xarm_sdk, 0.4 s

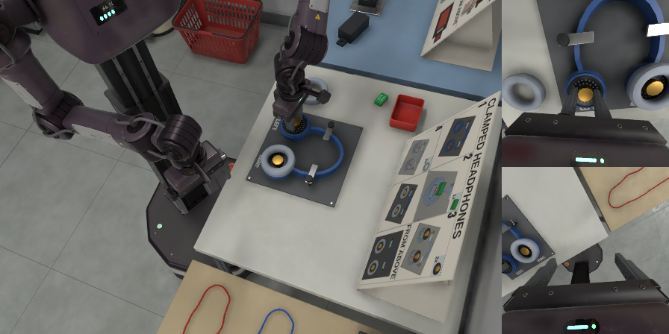R 367 -80 179, 0 0 -100, 0 -100 0, 110. L 295 244 42, 0 0 -100, 27 -96 0, 28. Base. Camera 877 -220 1070, -46 24 -85, 64 75 -14
right.set_servo_cartesian([367.4, -79.9, 179.4, 179.9, 0.1, 0.0])
right.set_gripper_position(850)
left.set_servo_cartesian([294.6, 244.2, 41.7, -179.8, 0.1, 15.6])
left.set_gripper_position(215)
base.move(0.0, 0.0, 0.0)

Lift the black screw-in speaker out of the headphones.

right.set_servo_cartesian([367.6, -80.2, 179.3, 179.9, 0.1, 0.0])
left.set_servo_cartesian([294.6, 244.0, 41.9, -179.8, -0.1, 49.9])
left.set_gripper_position(0)
base.move(-0.1, -0.1, 0.0)
